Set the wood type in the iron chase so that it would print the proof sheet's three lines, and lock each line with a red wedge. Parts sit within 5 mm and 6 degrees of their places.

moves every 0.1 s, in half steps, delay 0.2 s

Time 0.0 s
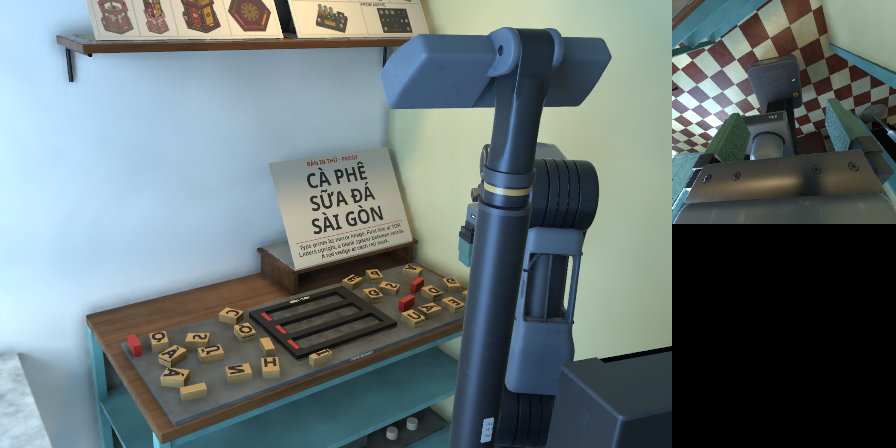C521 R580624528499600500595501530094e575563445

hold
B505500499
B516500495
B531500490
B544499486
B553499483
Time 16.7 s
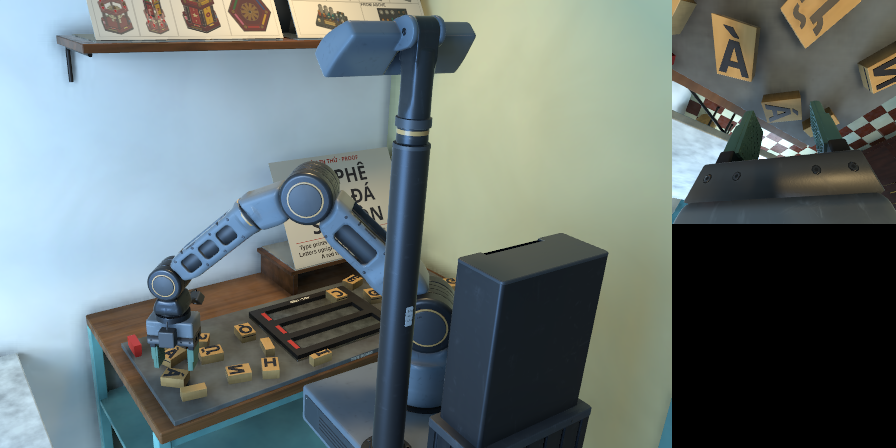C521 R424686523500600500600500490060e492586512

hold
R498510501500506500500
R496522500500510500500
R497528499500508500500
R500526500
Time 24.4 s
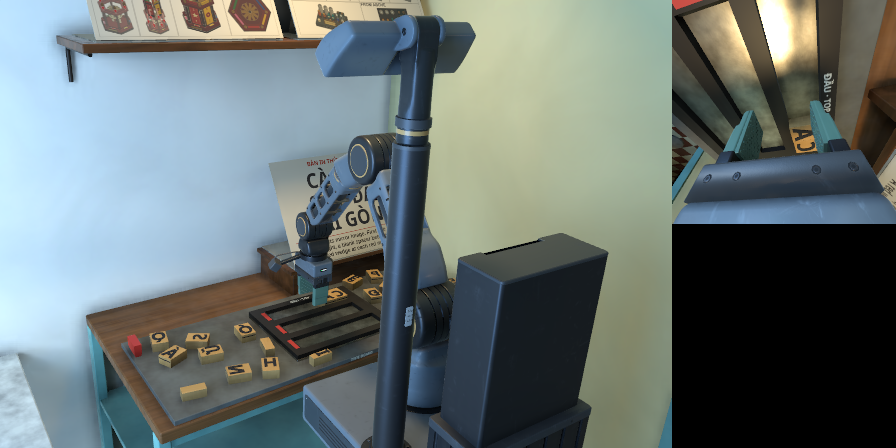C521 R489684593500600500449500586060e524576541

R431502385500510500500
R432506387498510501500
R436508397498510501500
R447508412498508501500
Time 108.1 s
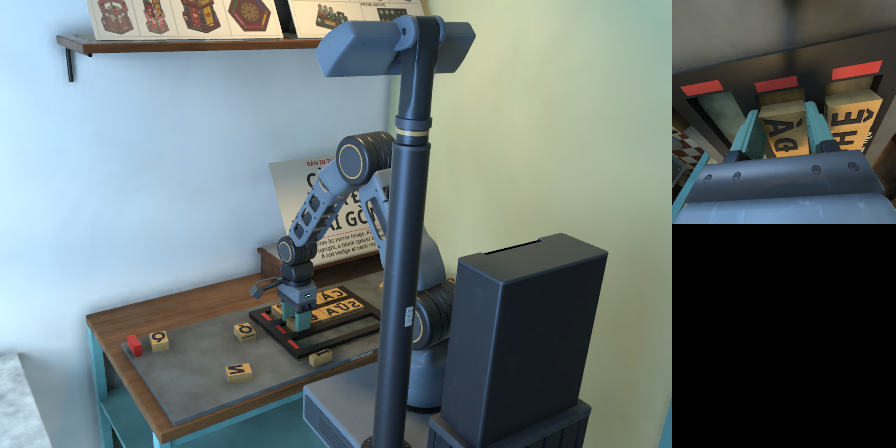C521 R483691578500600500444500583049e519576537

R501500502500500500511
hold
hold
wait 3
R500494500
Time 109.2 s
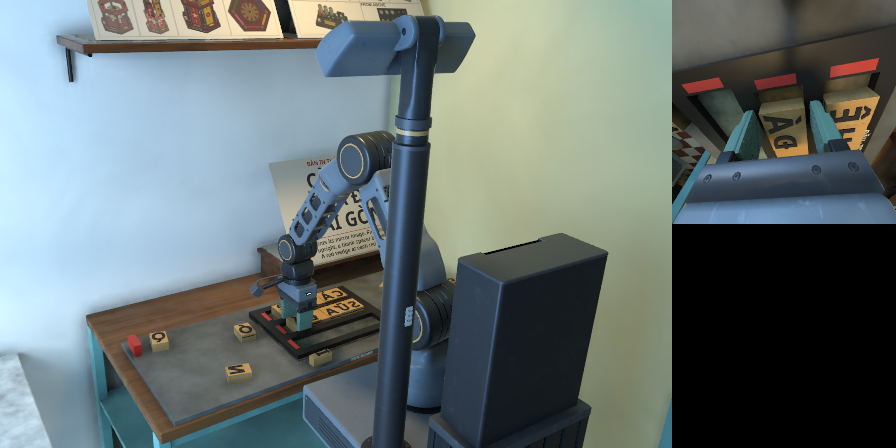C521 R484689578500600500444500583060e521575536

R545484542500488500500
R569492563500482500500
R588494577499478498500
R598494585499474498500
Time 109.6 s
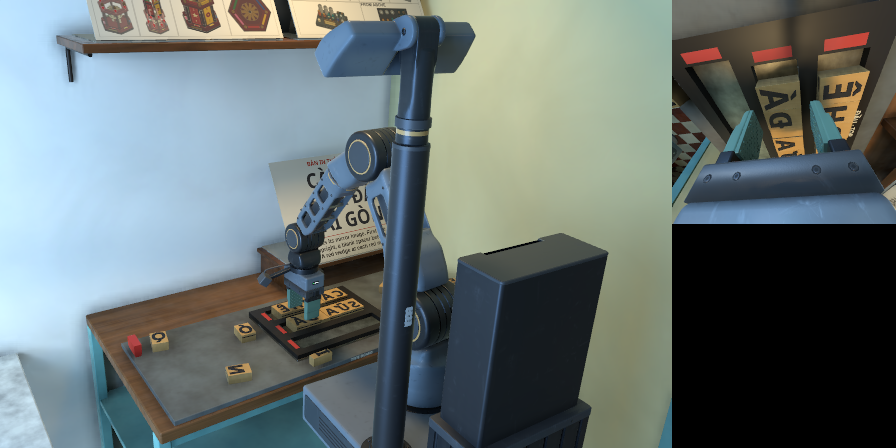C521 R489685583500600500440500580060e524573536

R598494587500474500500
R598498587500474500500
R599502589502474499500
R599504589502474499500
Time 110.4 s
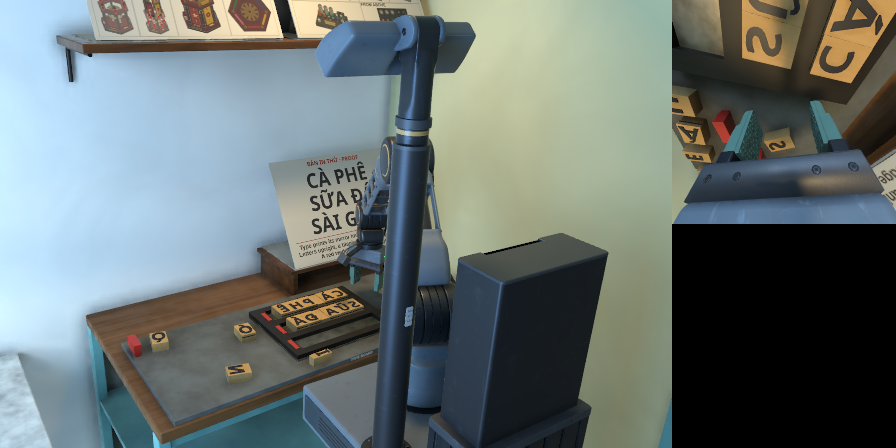C521 R530684621500600500414500551060e541582555

R534506531500490500500
R514504514
hold
hold
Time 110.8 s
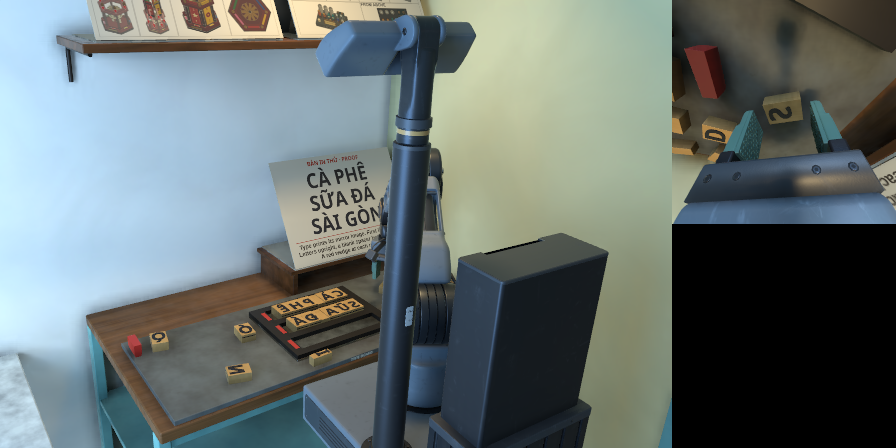C521 R544686633499600500409499540060e547589562

hold
hold
hold
R500512500
R500524500
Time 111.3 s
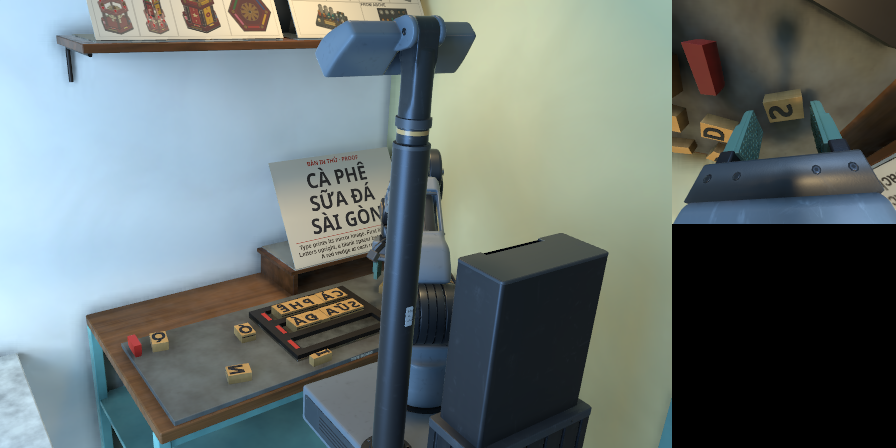C521 R544686633500600500409500541060e547589562

R500530500500498500500
R500526500
R500520500
R500512500500500500480
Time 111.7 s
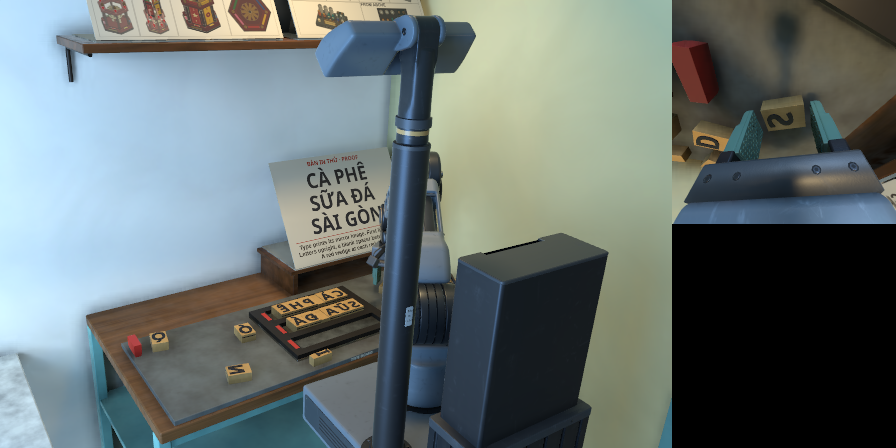C521 R544691633500600500408500540060e547591564

hold
hold
hold
hold
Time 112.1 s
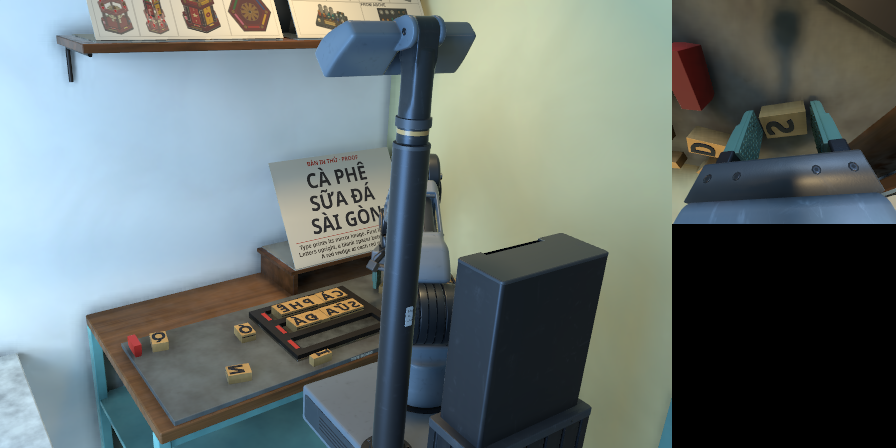C521 R544693633500600500408500540060e547592565

hold
R500498500
R500484500
R500468500
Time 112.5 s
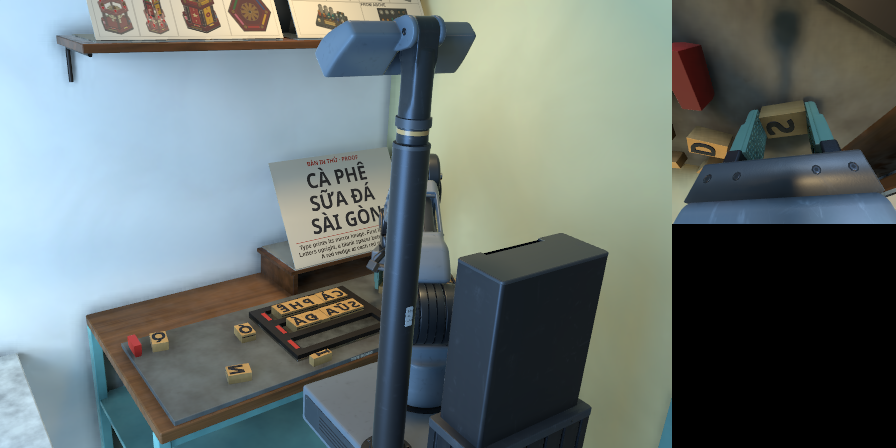C521 R544693633500600500408500540049e547592565

R499456498500502500500
R497452493500504500500
R490462470502510499500
R479478444503518501500
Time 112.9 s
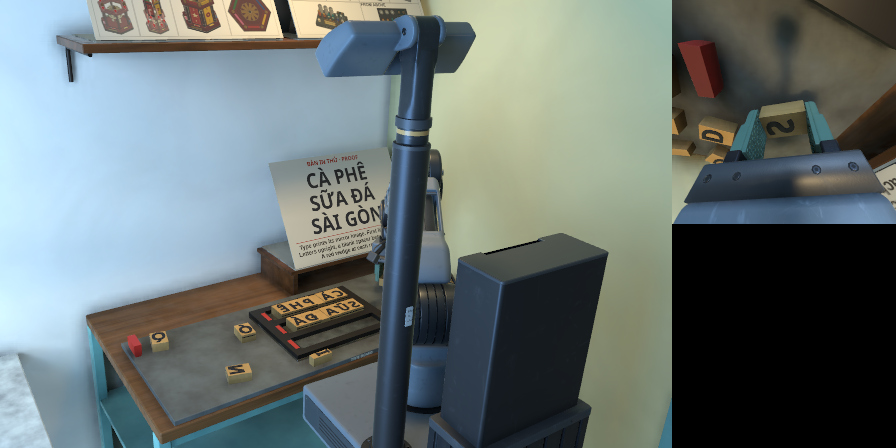C521 R544684632500600500409499541049e547587561

R467488414503530503500
R460494391502538504500
R458498381502542504500
R458502381502542506500
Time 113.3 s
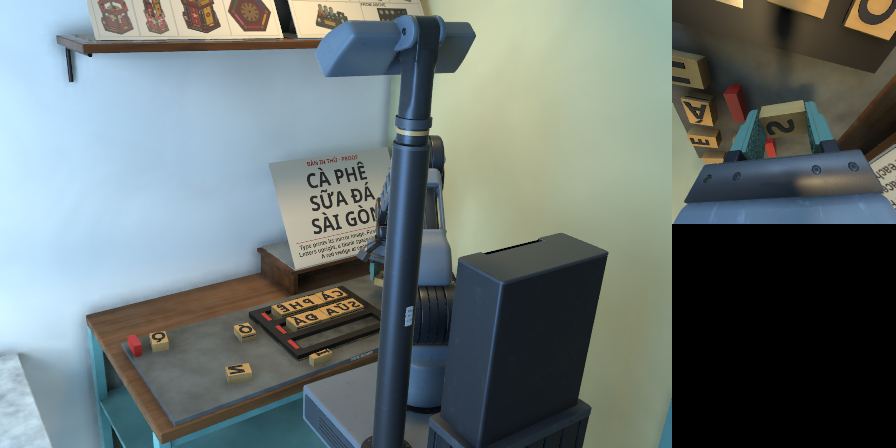C521 R538681618499600503417497556049e545579553

R462508390502538506500
R470514411502530504500
R480520446499518503500
R489524474499510503500
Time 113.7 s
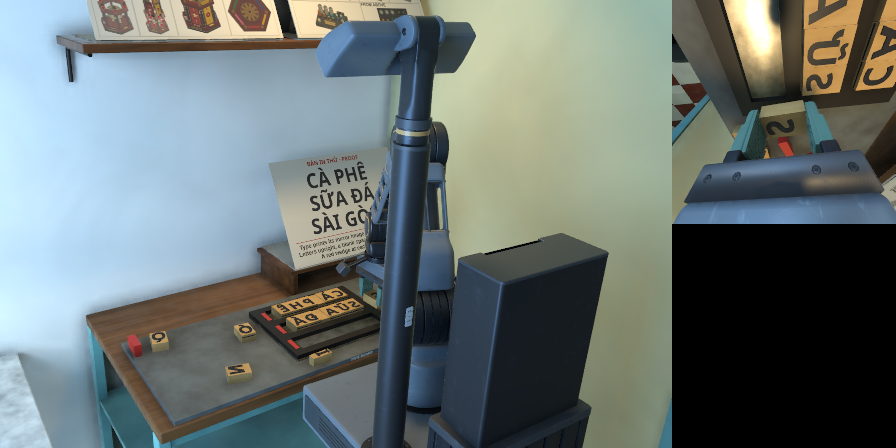C521 R530682591497600506439493579049e542569534

R496522491
R499516498
R500508500
hold
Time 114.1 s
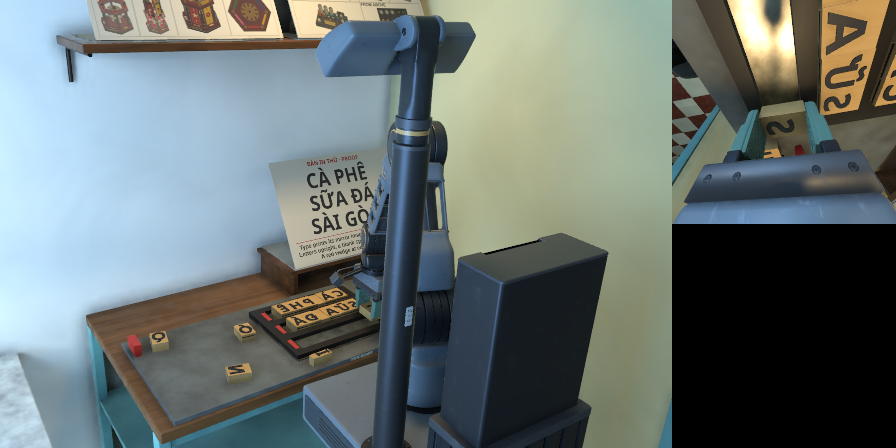C521 R528687588496600506443493582049e542569535

hold
hold
R500500500
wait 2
R502502499
R503506501500502500500
R504508500
R504506500
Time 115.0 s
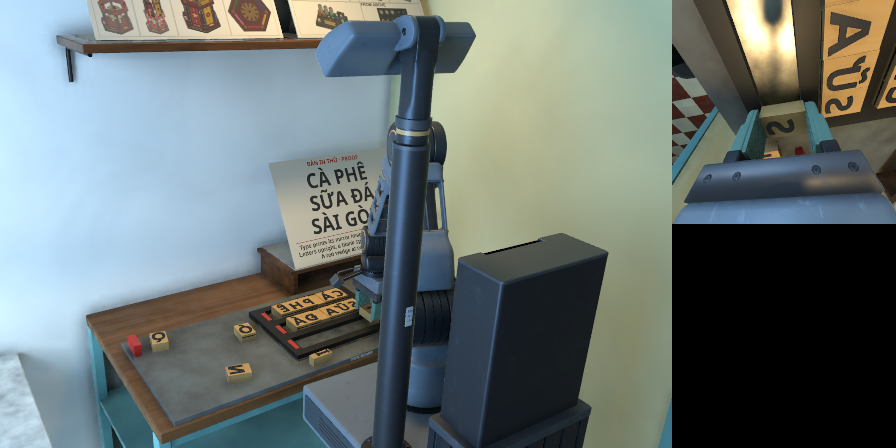C521 R528687588496600506443493582049e541569536

R504506498499500498500
R502508499497500497500
R501510502494500496500
R503510503493500494500
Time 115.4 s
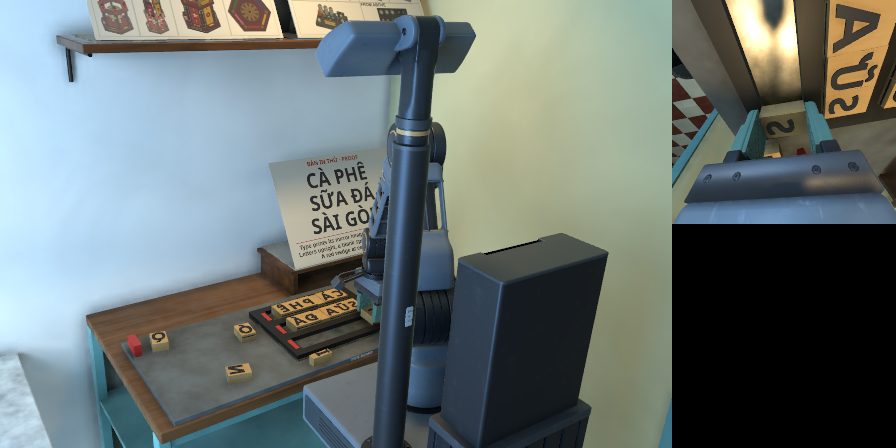C521 R529689588496600506444493582049e541570537

R504510505494500496500
hold
R503502503499500498500
hold
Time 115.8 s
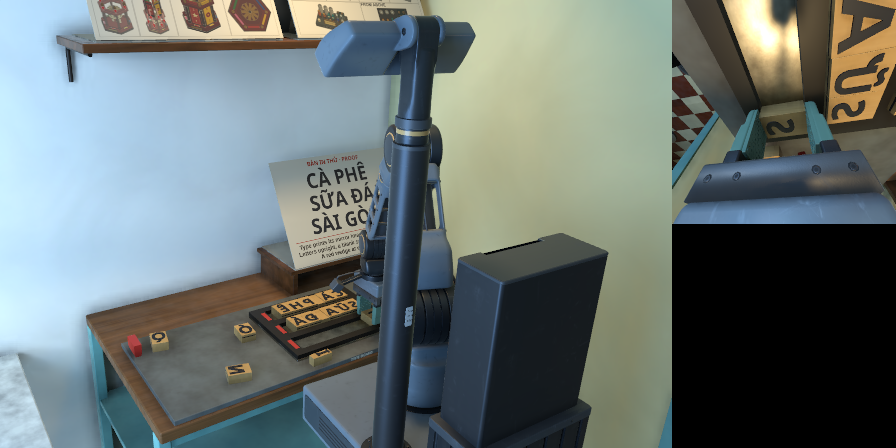C521 R529691588499600500444499583049e540572541

hold
R500500500500500500500
hold
hold
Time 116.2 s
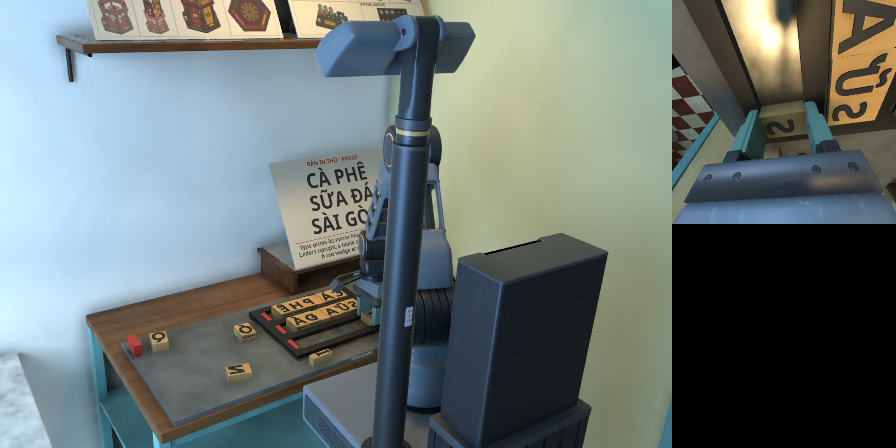C521 R529691588500600500444500583049e540572541

hold
R501500502500500500511
hold
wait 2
R502498499
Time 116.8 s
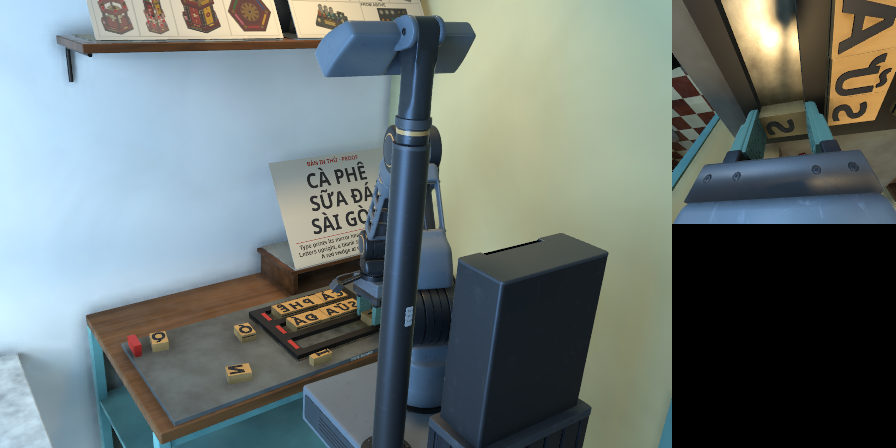C521 R529691588500600500444500583052e540572541

R502488499
R503478501
R503472503500504500500
R510474504500510500500
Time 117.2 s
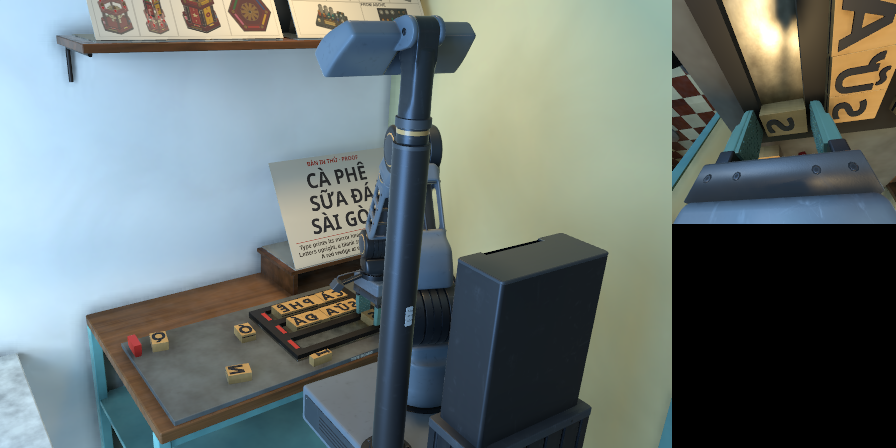C521 R530690588500600500444500583060e541572540

R526482511500530500500
R544492519500552500500
R562496524500572500500
R572496529500582500500
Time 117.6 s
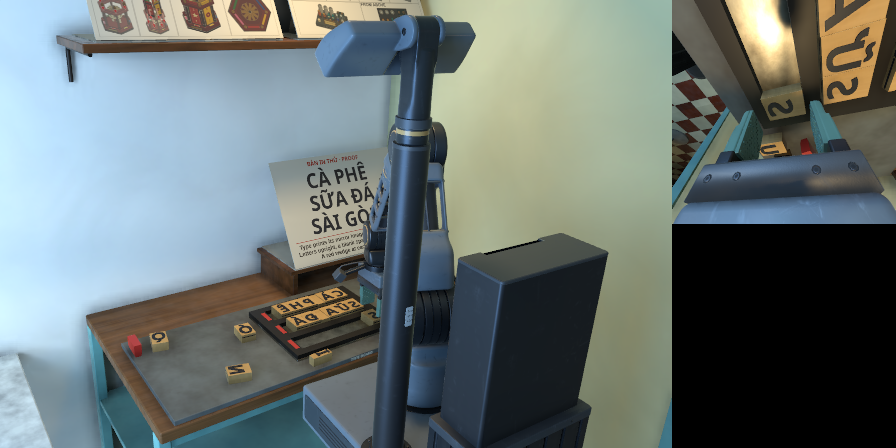C521 R532685590500600500453500589060e542570537

R575498530500586500500
R576500532499590498500
R575502530499588498500
R572502529502586499500
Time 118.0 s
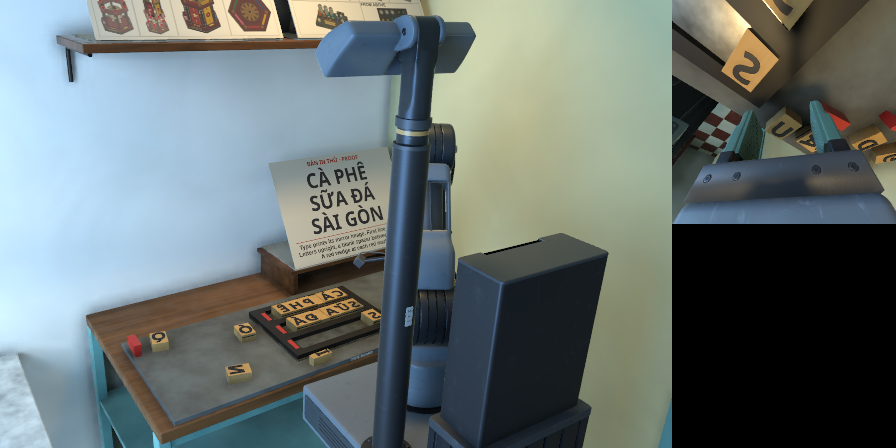C521 R547684596499600500511500599060e548571540

R564506525502576499500
R554506521499564498500
R534506514499540498500
R516504507502518499500
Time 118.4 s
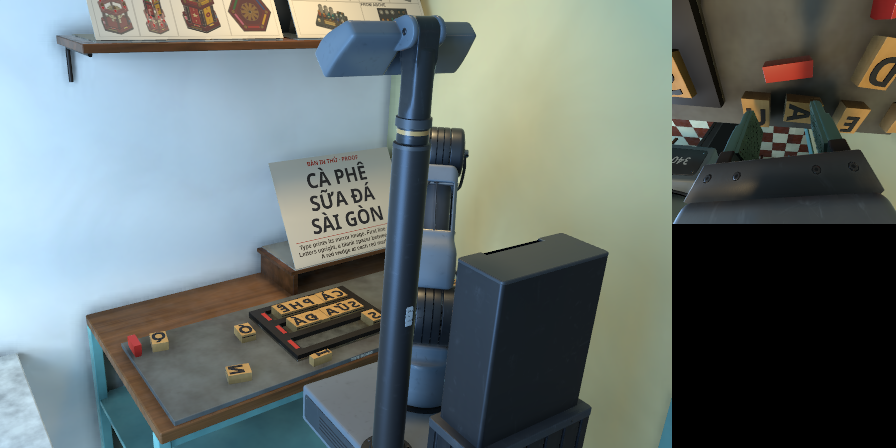C521 R564685603500600500572500569060e556575545

hold
hold
R500500500
hold
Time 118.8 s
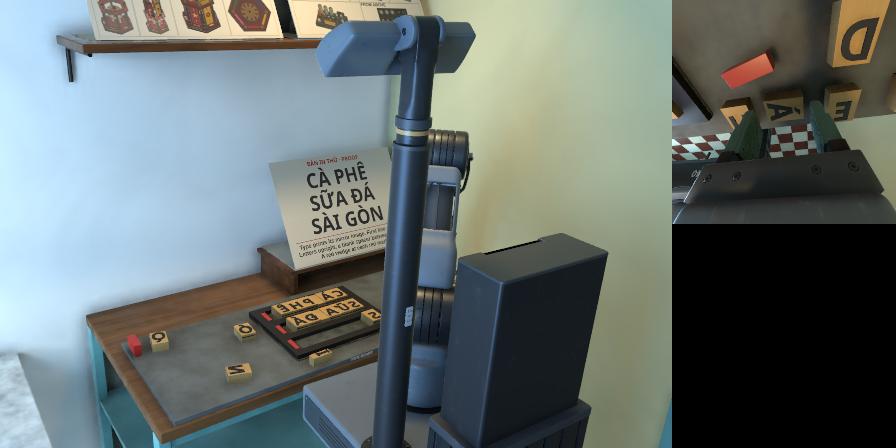C521 R568686604500600500581500558060e557575546

hold
R500510500500506500500
R500522500500512500500
R498528501
R498526501
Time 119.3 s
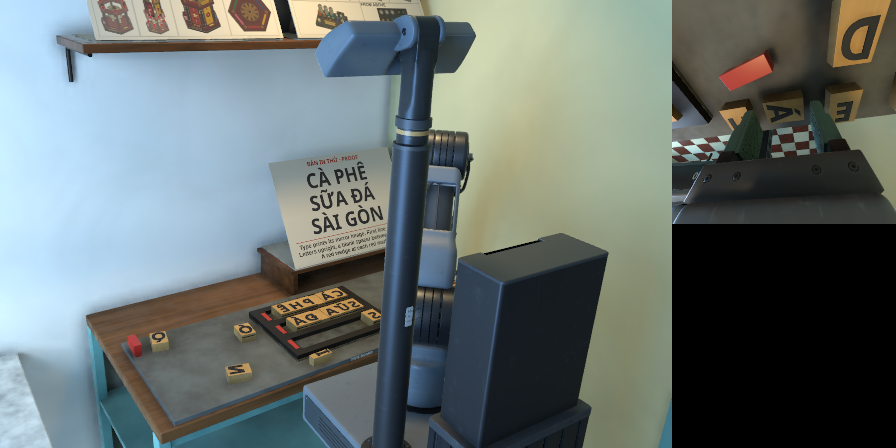C521 R568688604500600500584500555060e557576547

R500518500
R500510500500500500480
R500504500
hold
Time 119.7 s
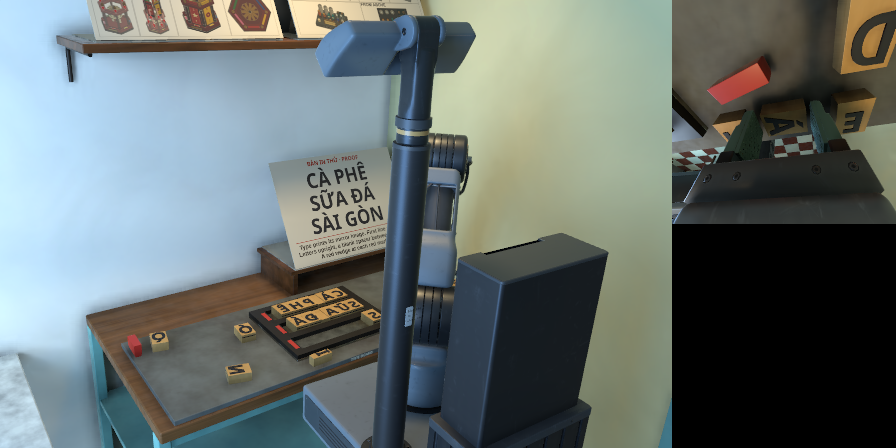C521 R567693604500600500584500554060e557578550

hold
hold
hold
hold
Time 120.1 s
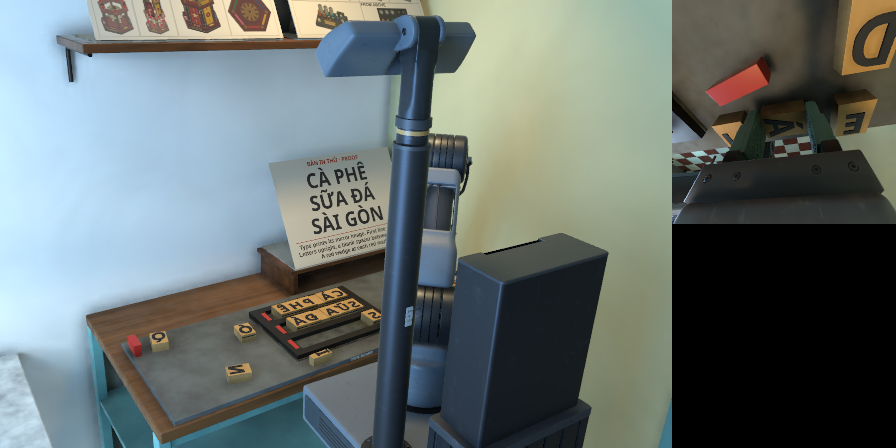C521 R567693604500600500584500554050e557578550

hold
R500498500
R500484500
R500468500
R499456498500498500500
R495452498500494500500
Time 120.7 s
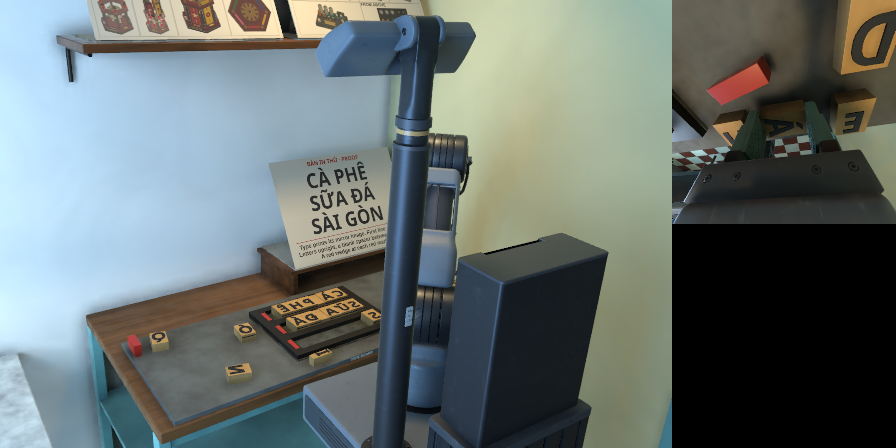C521 R567690604500600500584500554049e557576548

R477464490500476500500
R455480480501456502500
R429490469503432501500
R412494460503414501500
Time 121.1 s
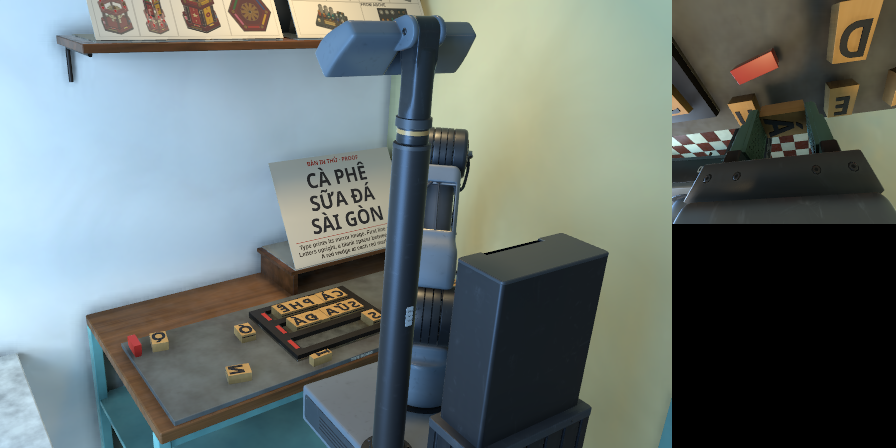C521 R565682603500600501579500561049e555573543

R402496456503406501500
R402498456504404500500
R402502456504402500500
R403504458504404500500
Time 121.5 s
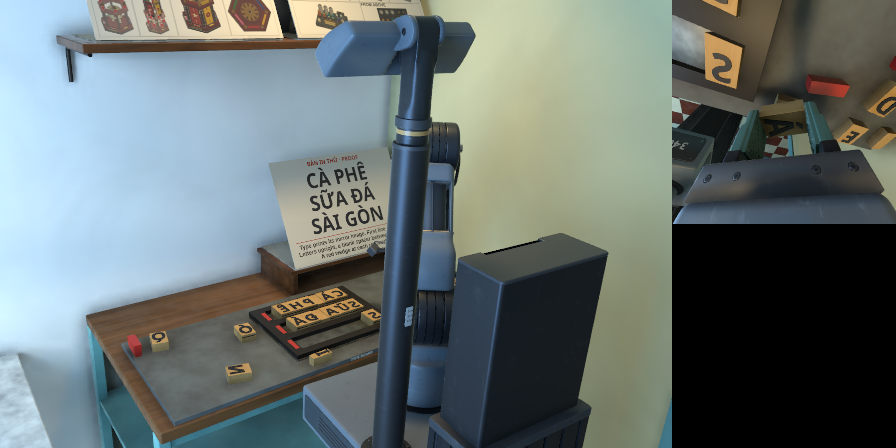C521 R545681594499600503523498597049e547568534

R413508462504414500500
R429512469504430500500
R454520478504454500500
R478524489502478499500
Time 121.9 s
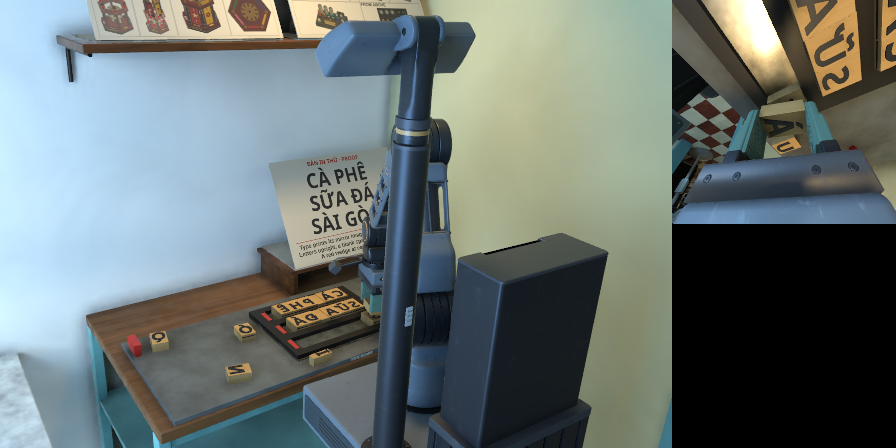C521 R525682585497600505457494590049e541567530

R492522497500492500500
R498516501
hold
hold
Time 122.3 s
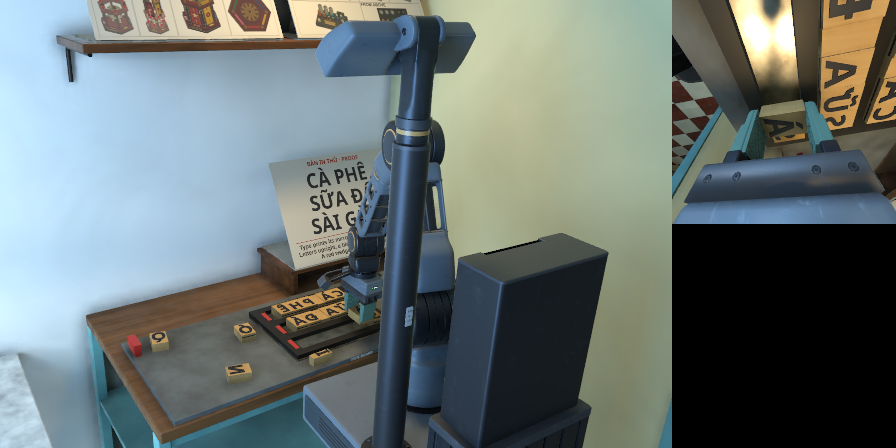C521 R521686583496600506443493582049e539568532

hold
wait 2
R501502502500502500500
R501506502498504501500
R503508501
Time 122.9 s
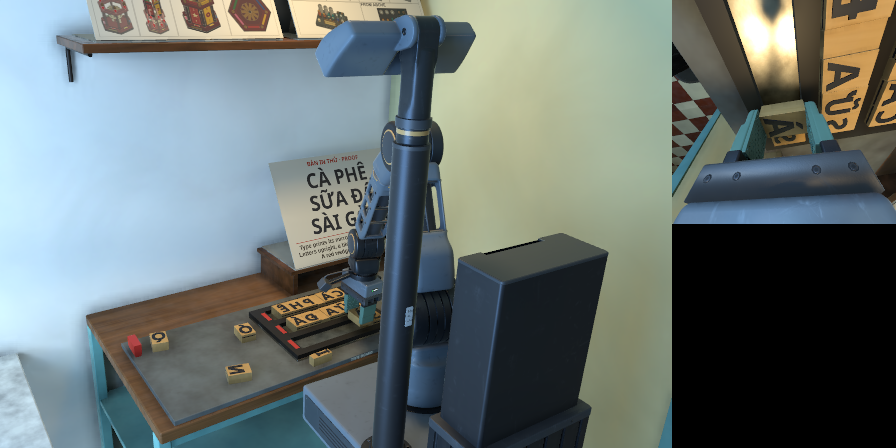C521 R521687583496600506443493582049e539568533

R504506498
R504506498
R503508501497500497500
R503510503493500494500
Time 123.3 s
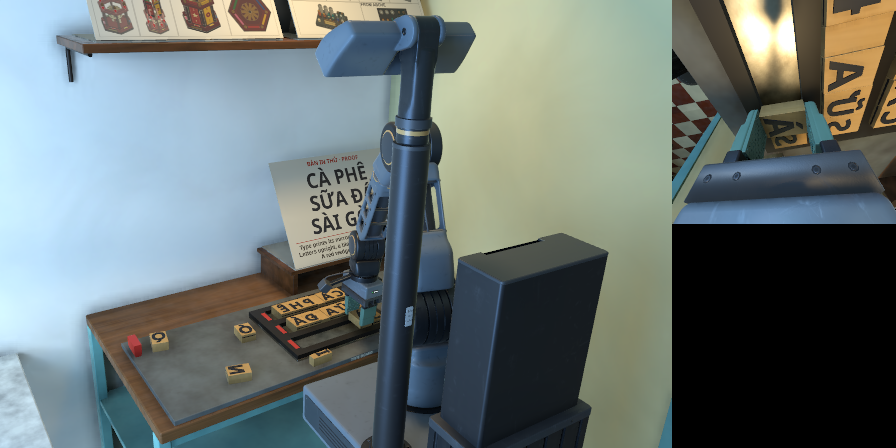C521 R522689583496600505444493583049e539569534

R503510503492500497500
R503510503495500498500
R503506503497500497500
hold
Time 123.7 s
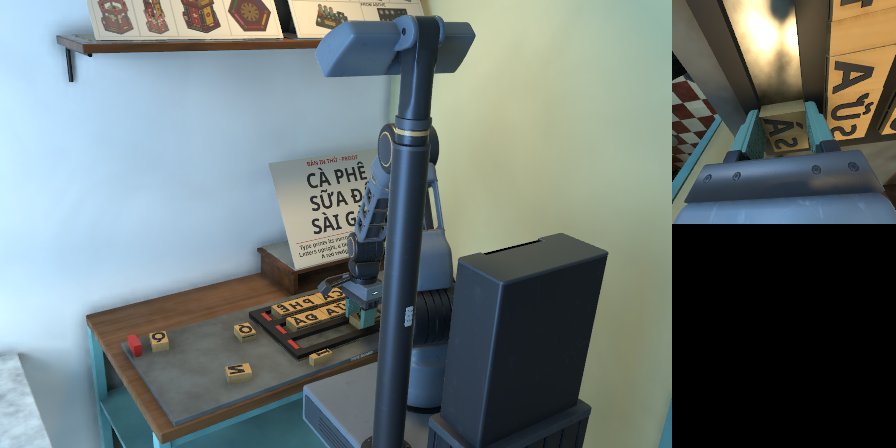C521 R522691583498600501444499583049e538570537

hold
R500500500
hold
hold
hold
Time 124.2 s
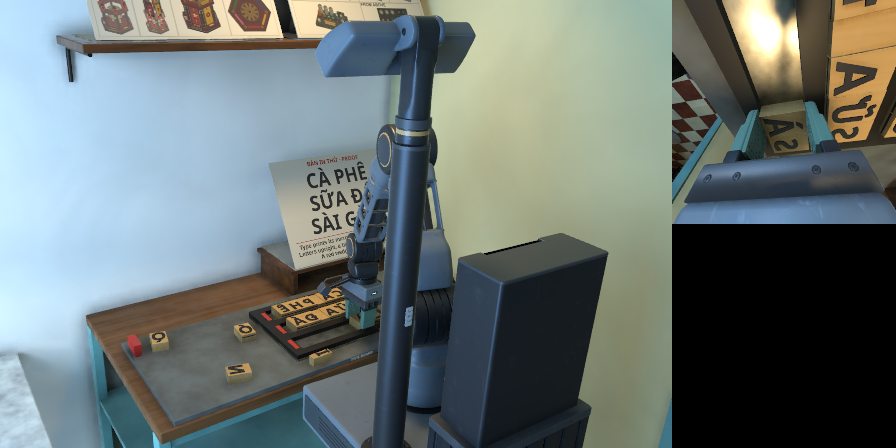C521 R522691583500600500444500583049e537571538

R503500501500500500511
hold
hold
hold
R498498501
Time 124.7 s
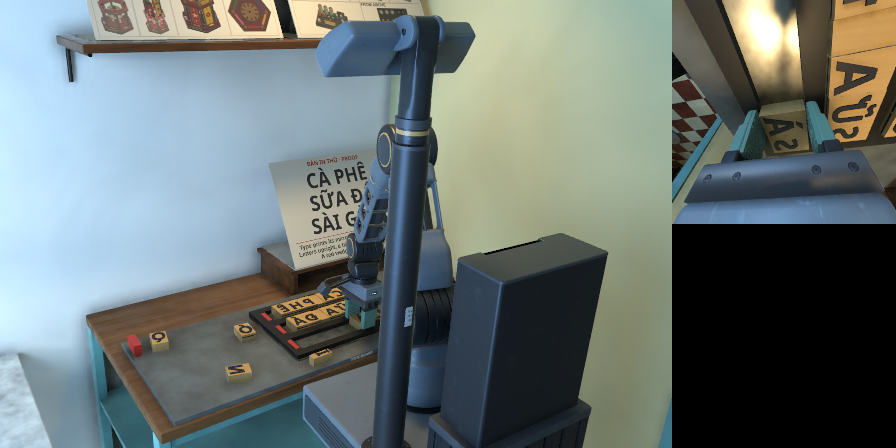C521 R522691583499600500444500583057e537571538

R498490501
R501478502
R499472498500504500500
R496474491500512500500
